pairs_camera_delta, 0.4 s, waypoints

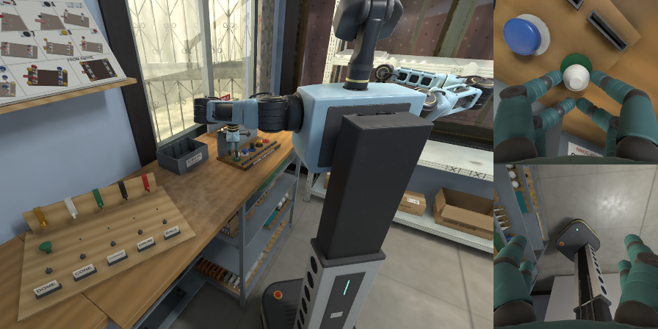R 561 -191 1100, 0 86 52, 83 29 -48, 112, tips 19 -66 131, 19 66 131, -19 66 131, -19 -66 131. L -70 -59 1277, -1 85 52, 0 52 -85, 31, tips 19 24 131, 19 -23 131, -19 -8 127, -19 8 127. Base. Camera 676, 0 -86 -52

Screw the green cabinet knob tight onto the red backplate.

R: position x=+0 y=+0 z=+0 index index_x=+0 index_y=+0 index_z=+0 middle middle_x=+0 middle_y=+0 middle_z=+0 ring ring_x=+0 ring_y=+0 ring_z=+0 | L: position x=+9 y=+6 z=-10 rotation rx=+0.3 ry=-46.2 rz=-27.8 grip=+2 thumb thumb_x=+0 thumb_y=+1 thumb_z=+0 index index_x=+0 index_y=-1 index_z=+0 middle middle_x=+0 middle_y=-14 middle_z=+3 ring ring_x=+0 ring_y=+13 ring_z=+3 | base forward=+0 left=+0 turn_left=+0.0
